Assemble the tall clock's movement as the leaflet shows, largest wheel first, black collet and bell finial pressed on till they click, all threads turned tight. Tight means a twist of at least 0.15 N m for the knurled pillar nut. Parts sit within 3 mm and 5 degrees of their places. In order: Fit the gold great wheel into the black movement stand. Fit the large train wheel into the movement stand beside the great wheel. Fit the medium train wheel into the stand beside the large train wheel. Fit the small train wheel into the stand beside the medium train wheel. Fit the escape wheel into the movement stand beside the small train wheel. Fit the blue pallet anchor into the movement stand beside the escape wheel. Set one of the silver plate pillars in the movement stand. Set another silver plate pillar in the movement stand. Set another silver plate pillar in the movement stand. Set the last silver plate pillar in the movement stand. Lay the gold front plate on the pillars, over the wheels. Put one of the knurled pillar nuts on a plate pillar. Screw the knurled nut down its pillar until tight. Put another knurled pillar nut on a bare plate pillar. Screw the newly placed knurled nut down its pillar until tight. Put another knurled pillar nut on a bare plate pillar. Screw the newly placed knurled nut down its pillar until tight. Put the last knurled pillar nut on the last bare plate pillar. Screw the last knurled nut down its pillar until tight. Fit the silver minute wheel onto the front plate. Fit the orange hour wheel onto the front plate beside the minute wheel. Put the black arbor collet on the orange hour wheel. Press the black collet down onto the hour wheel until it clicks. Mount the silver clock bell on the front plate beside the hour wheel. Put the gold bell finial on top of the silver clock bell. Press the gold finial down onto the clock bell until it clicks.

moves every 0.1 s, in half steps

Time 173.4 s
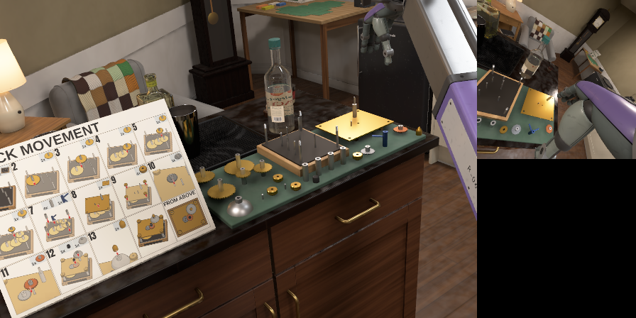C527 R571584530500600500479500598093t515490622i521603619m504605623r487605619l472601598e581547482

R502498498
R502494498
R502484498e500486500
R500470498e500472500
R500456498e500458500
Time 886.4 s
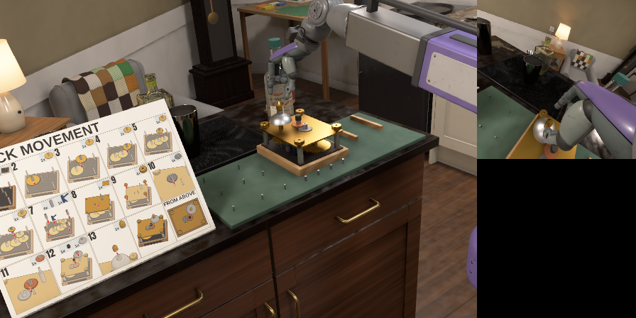C527 R513604542481597485439500579024t515518622i515577623m507536586r491531579l482532570e556561509

R497492493523498471500
R497494495518498477500
R501494496513498484500
R502496498508498491500
R503496496505500495500
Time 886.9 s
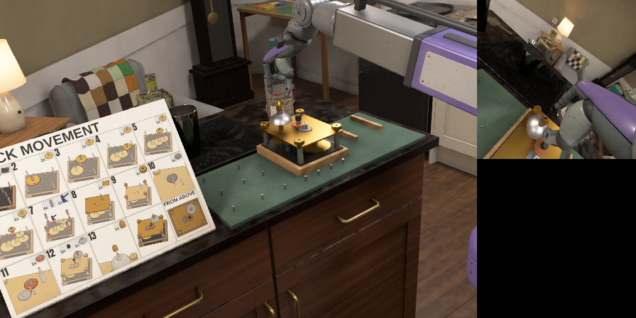C527 R513603541499600499438500578024t515518622i515577623m507536586r491531579l482532570e549558503

hold
hold
R502498500
hold
hold
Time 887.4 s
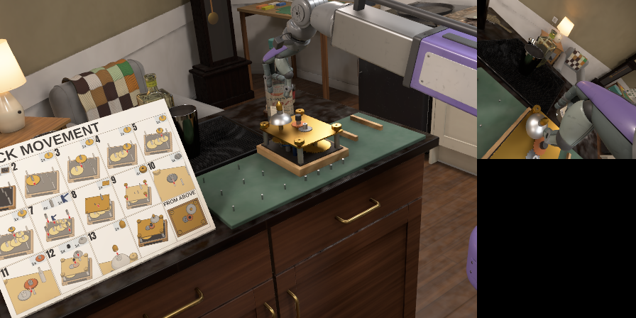C527 R513603542500600500438500578024t515518622i515577623m507536586r491531579l482532570e548558502

hold
Ri500501500
Rt500496501i501505500m499503506
Rt500488502i503514499m498516522
Rt500479501i505520497m498535533
Rt500478499i506520496m500554528
Rt500484498i506513497m502551514
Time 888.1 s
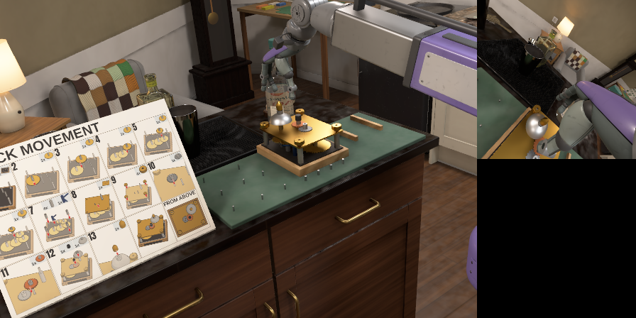C527 R513603542500600500438500578081t515495623i521600620m505582623r491531579l482532570e548558503

Rm502533502
Rm501515499
hold
Rt500502500i500498501m500497500
Rt500506500i500495502m500492500
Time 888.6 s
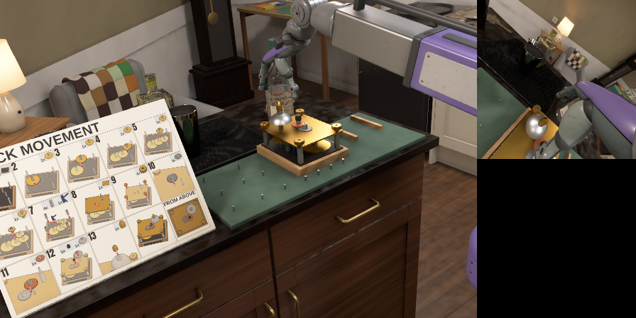C527 R513603542500600500438500578093t515491622i524602620m506602623r491531579l482532570e548558503

R502498498t500509500i500492502m500489500
R502500498t500510500i500491502m500489500
R502502498t500510500i500491502m500489500
R502504498t500511500i500492502m500490500
R502504498t500511500i500491501m500489500
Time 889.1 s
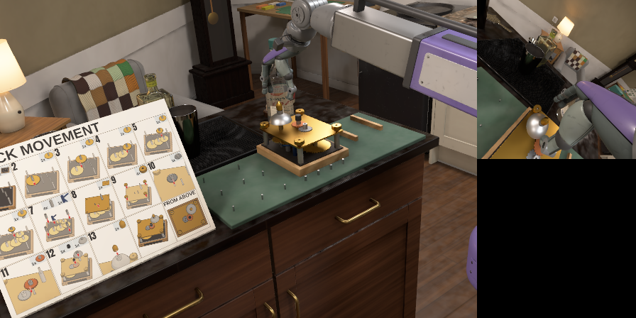C527 R513604541500600500438500578064t515507622i524588623m506585623r491531579l482532570e548559502

R502506498t500509500i500491500m500489500
R502506498t500507500i500490500m500489500
R502506498t500506500i500490500m500489500
R502506498t500506500i500489500m500495500
R504506499t500507500i500489500m500495500
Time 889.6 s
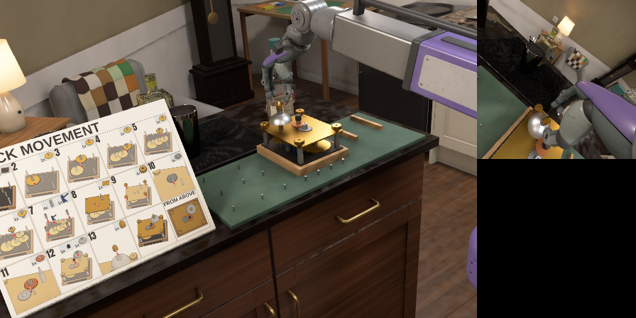C527 R512606541500600500438500578037t515519622i524572623m506570623r491531579l482532570e548560502

R504506499t500507500i500494500m500496500
R502506498t500507500i500496500
R502506498t500504500
R502506498t500505500
R502506500t500504498i500497499m500498499r500500499
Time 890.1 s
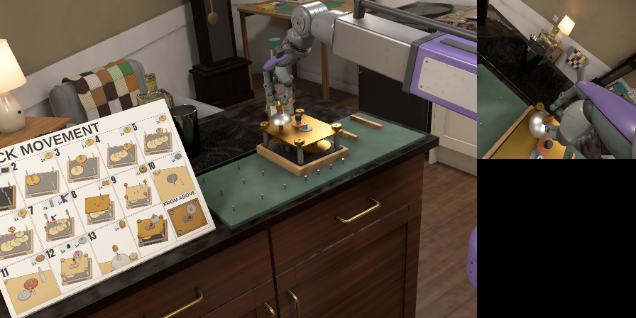C527 R513608541500600500438500578024t515527622i524566623m506566623r491531579l482532570e548562502

R502506500t501510497i499495499m500495498r500499496l501499497
R502504498t500501500i500501500m500501500r500500499l500500501
R502504498m500502501
R502502498l500501502
hold
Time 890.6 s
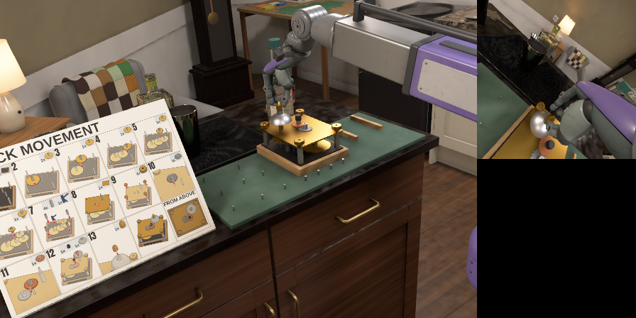C527 R512610541500600500438500578021t515530622i524566623m506566623r491531578l482532570e548564502

R504500499
hold
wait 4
Rt500502500i500498500m500498500
R500498498t500505500i500496500m500495500
Rt500505500i500495500m500495500
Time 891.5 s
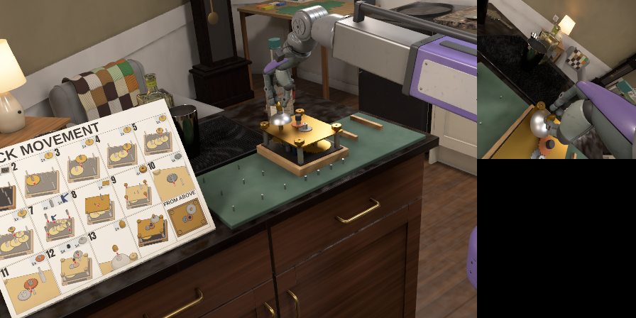C527 R513610541500600500438500579018t515531622i524564623m506564623r491531578l482532570e548564502

Rt500505500i500495499m500495500
Rt500504500i500496499m500495500
Rt500503500m500496500
Rt500499500m500499500
Ri500501501
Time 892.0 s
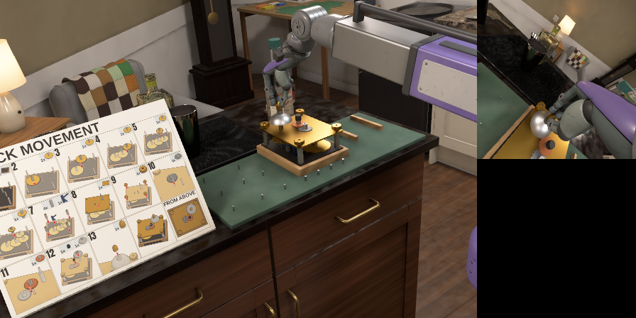C527 R512610541500600500438500578008t515536622i524558622m506558623r491531578l482532570e548564502

hold
hold
Ri500497499
Rt500508497m500495498l501500500
Rt501516494i499494498m499491496r500499496l501499497
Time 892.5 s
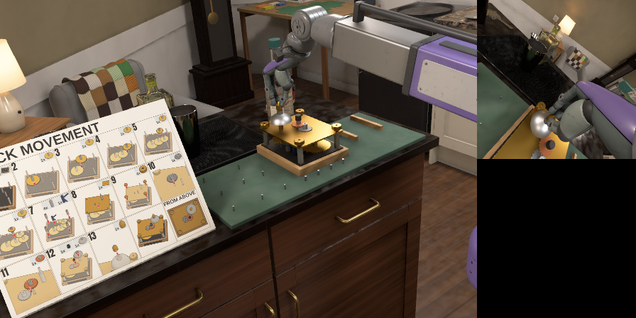C527 R512610541500600500438500579003t516539621i523556621m506557623r491531577l482532569e548564502

Rt501514495i499496499l502499496
Rt500504499i499500500m500496498r500499496
Rt499501500i500501501r500499496l501500497
Rr500499496
Rm500497499
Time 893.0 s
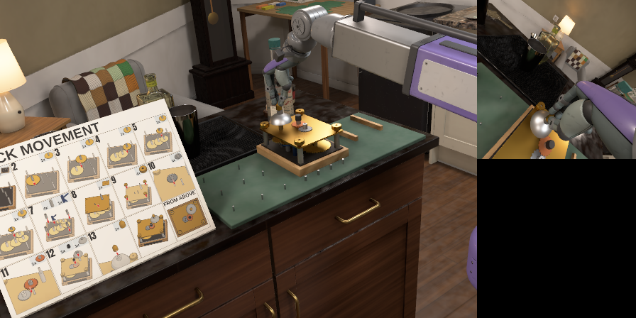C527 R512610541500600500438500579002t516539621i523556621m506556622r492530572l483531564e548564502

Rm500498499r500500499l501500501
hold
Rt499504499i500498500m500496499
hold
R502502500
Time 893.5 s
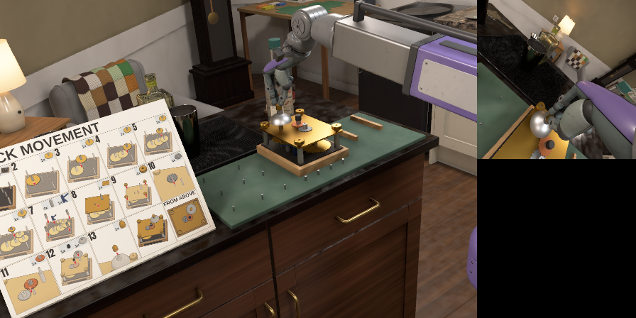C527 R512610541500600500438500579001t516539621i523555621m506556623r492530573l483531565e548564502

R502504498
R502508498
R502510498
R502512498
R502514498500500498500
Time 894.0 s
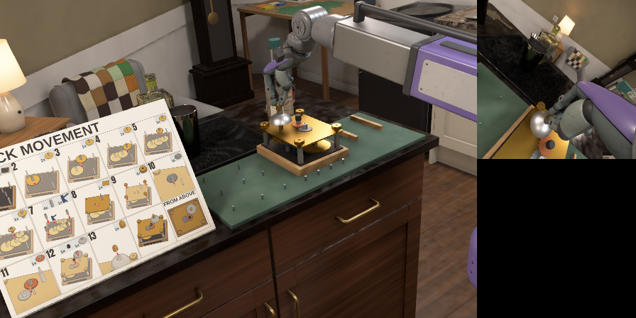C527 R513610541500600500438500579001t516539621i523555621m506556622r492530573l483531565e548564502

R502516498r500500498l501500500
R502516500
R502518500
hold
R502520500t500505498
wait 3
Rr499500499
Rl500501501
hold
Rr500500499
hold
hold
R502514500
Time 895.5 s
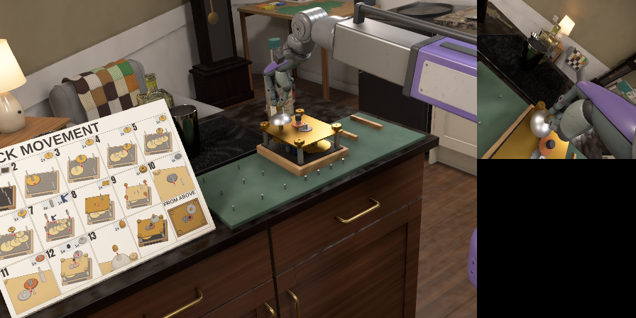C527 R513611541500600501438499579002t516539620i523555621m506556622r492530572l482531565e548565502

R502508500
R500504500
R500500500t500504499i499500500m500498499r499500500
R502498498t500501500i500501500m500499500r499500500
R502498498t500500499m500501500r501500500
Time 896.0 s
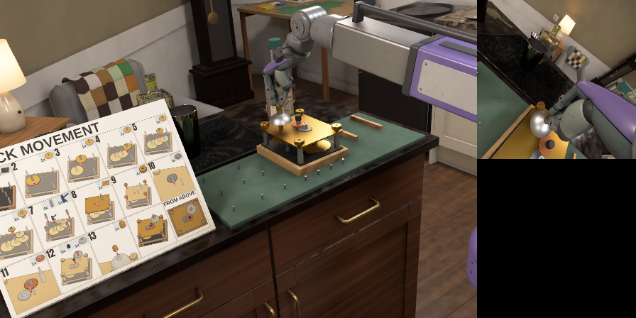C527 R513610541501600500438500579003t516538621i523556621m506556623r491530573l482532565e548564502

Rt500499500r501500500
Ri500501500m500501500
Rt500499500i500502500m500502500
Rt500497500i500504501m500505500
Rt500491500i500509501m500510500r499500501l500500502
Rt500491501m500510500r499501503
Rt500495501m500505500l500501502
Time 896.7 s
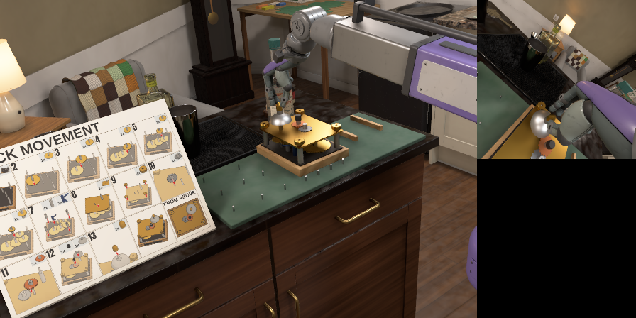C527 R512611541500600500438500579020t516530621i523564623m506566622r492530574l482531566e548564502

Rr500501503l500501502
Rt500501501m500499501l500501502
hold
Rm500499500l500500503
R502502498
R502506498l500500501
R502510498l500500501
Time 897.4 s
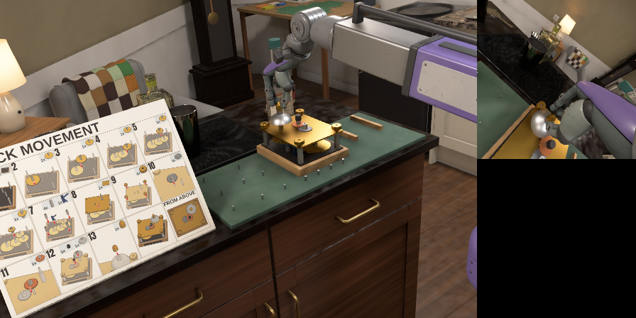C527 R512611541500600500438500579021t516529622i523565623m506566623r492531578l482532570e548565502

R502512498
R502510500
R502506500
hold
hold
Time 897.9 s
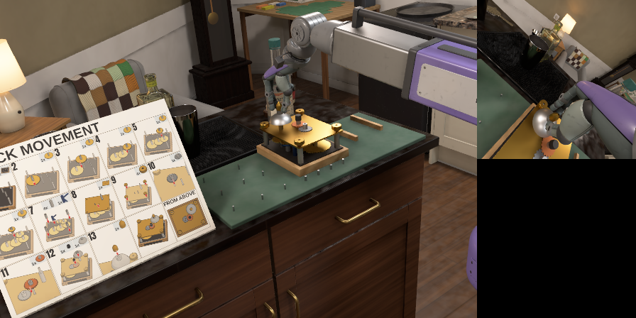C527 R512614542500600500438500579021t515529622i523565623m506566623r492532578l482532570e548567502

Rt500503499i500496499m500498500
Rt500506500i501493499m500495500
hold
Rt499504500m500495500
Rt500501499i500502500m500499500
Rt500505498i499500500m500499499r500499499l501500499
Rt500506498i499499500m500499499r500499496l501499496
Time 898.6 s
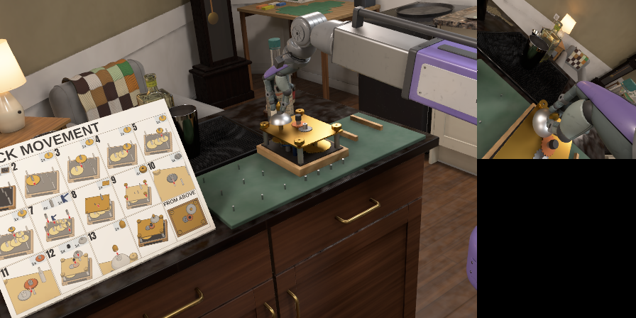C527 R512614542500600500438500579011t515534622i524560622m506560623r492531578l482532570e548567502

Rt500504499i499499500
Rt500505499i500498500m500498500r500499496l501499496
Rr500499496l501500497
Rt500506498r500499496l501500497
Rm500498499r500499496
Rt500508498i499498500m500497499r500499496l501500498
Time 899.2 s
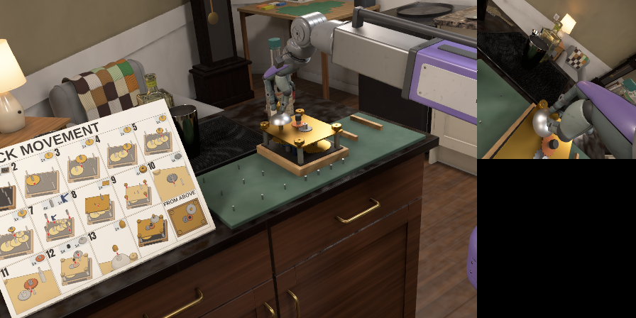C527 R512614542500600500438500579010t515535622i524559622m506560623r492529570l483531562e548567502

Rt500508497r500499496l501500498
Rt500509497i500497499m500496498r500500496l501500498
R504496499l501500498
R504494499t500509497r500500497l501500498
R502492500r500500496
R502492500t500510497i499496499m499495498l500500498
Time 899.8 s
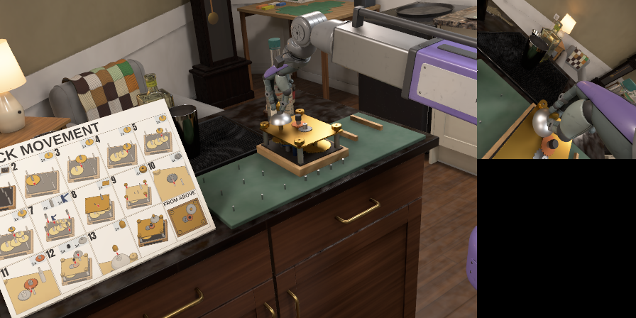C527 R512613542500600500438500579009t516535622i524558622m507560622r492529566l483531558e548567502

Rt501511496m499494498
Rr499500498
Rm500495498
hold
R502494498
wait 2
R502496498t500508497i499498499m500496498r500500499
R502498498t500502500i500499500m500499500
Rt500499500i500501500m500501500r499500500
Rr499500500
Rt500499500i500501500m500501500r500501500
Ri500501500m500501500r501500500
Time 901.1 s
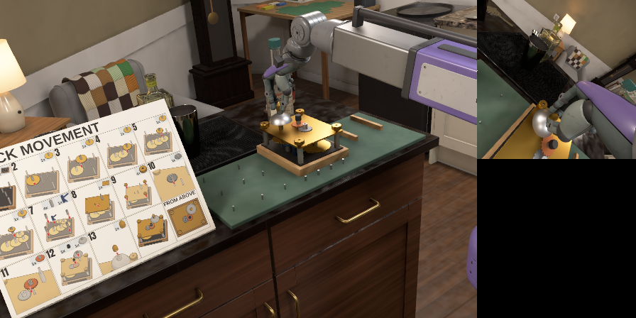C527 R512613541500600500438500579012t516533622i524559622m506561623r492529565l482531557e548567502

Rt500497500i500503500m500503500
Rt500493500i500508501m500507500r500500503l500500502
Ri500508501r499501507l500501509
Rt499497500r499501505l500501507
Rr499500503l500500507
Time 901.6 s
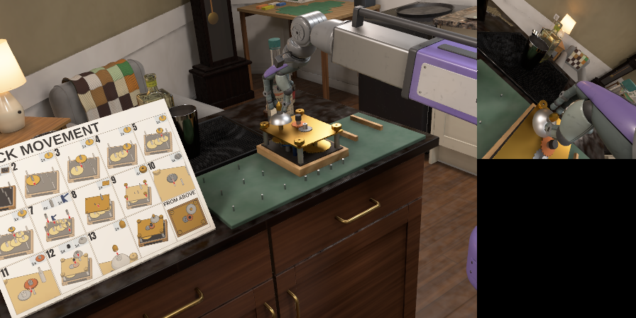C527 R512613541500600500438500579026t516527623i524568623m506568623r492530571l482531564e548567502

Rr500501503l500500505
Rr500501503l500501506
Rr500501503
Rr500501503
hold
hold
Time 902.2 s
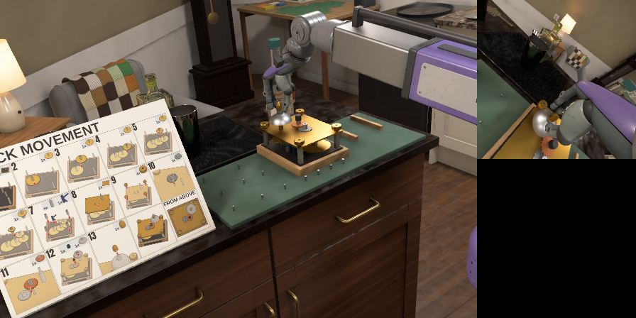C527 R512613541500600500438500579026t515527623i524568623m506568623r492531577l482532570e548567502

R502480498t500497499i500502500m500503500
R504462499t500499499i500501500m500501500
R510446491t500496500i500504500m500504500
R517442481t500493500i500506500m500506500
R528442466t500490500i500509500m500509500
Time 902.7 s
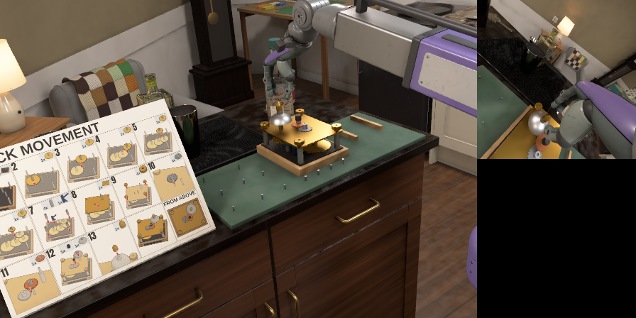C527 R514603539500600500438500579038t515521622i524574623m506574623r492531577l482532570e549559501

R536450455t500489500i500510500m500510500
R535462459t500490500i500510500m500510500
R525472470m500506500
R515484484t500497500
hold
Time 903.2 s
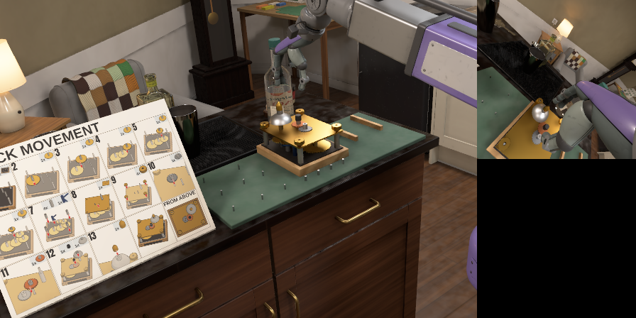C527 R520596532500600500438500579060t515510622i524585623m506585623r492531577l482532570e555552493

hold
hold
R502498498
hold
hold
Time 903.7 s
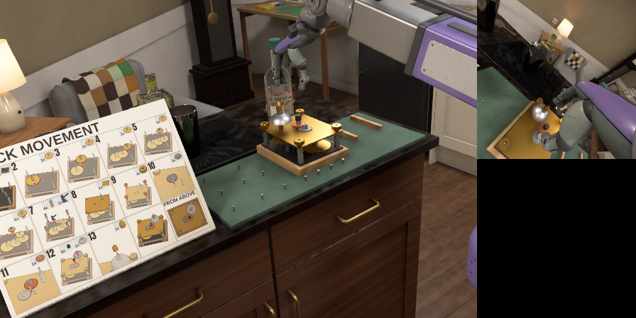C527 R520596532500600500438500579060t515510622i524585623m506585623r492531577l482532570e555552493

hold
hold
hold
hold
hold
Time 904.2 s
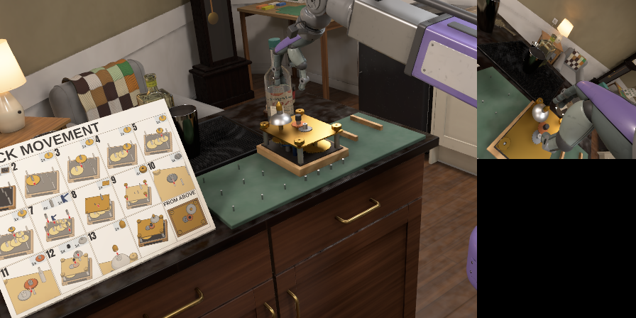C527 R520596532500600500438500579060t515510622i524585623m506585623r492531577l482532570e555552493

done
